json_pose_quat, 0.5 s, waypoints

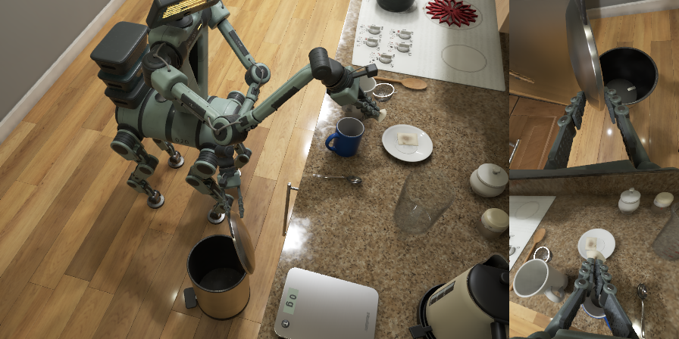R 761 -278 1074, 63 27 -72, 8 -95 -29, 3. L 372 -376 509, 33 -58 -75, -92 -38 -11, 34. Camera 680 -1147 1881, -17 58 -80, 96 28 0
{"right": {"position": [0.761, -0.278, 1.074], "rotation": [0.152, -0.928, 0.011, -0.340], "gripper": 0.003}, "left": {"position": [0.372, -0.376, 0.509], "rotation": [0.153, 0.765, -0.537, 0.321], "gripper": 0.034}}

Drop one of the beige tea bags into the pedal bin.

{"right": {"position": [0.652, -0.329, 1.074], "rotation": [0.234, -0.911, 0.119, -0.319], "gripper": 0.006}, "left": {"position": [0.370, -0.378, 0.508], "rotation": [0.165, 0.760, -0.545, 0.313], "gripper": 0.020}}
